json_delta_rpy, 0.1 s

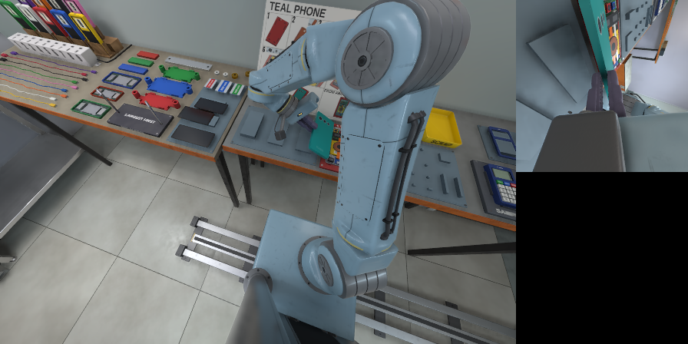R 415 161 886, 0 -83 -56, 1 -56 83, 8. Base. Camera 1 204 1309, 44 14 -89, 31 -95 0

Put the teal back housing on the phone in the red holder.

{"arm": {"position": {"x": 0.0, "y": -21.0, "z": -0.9}, "rotation": {"roll": -0.6, "pitch": 0.2, "yaw": 0.2}, "grip": 0.01}}
